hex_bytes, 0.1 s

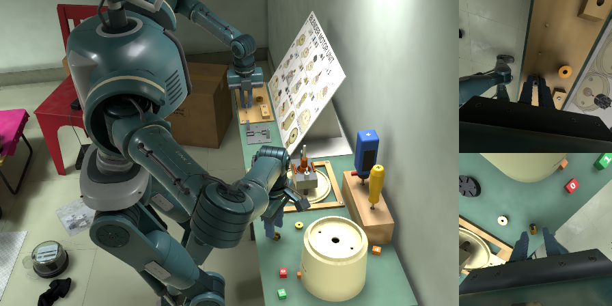R 44 890 802, 0 100 0, -54 0 -84, 30. L -8 909 1373, -1 100 1, 100 1 6, 12. Base. Camera 1734, -4 63 77, 100 7 0

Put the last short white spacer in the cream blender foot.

800800800800800800BB07DB81179C800800800FF0800800800
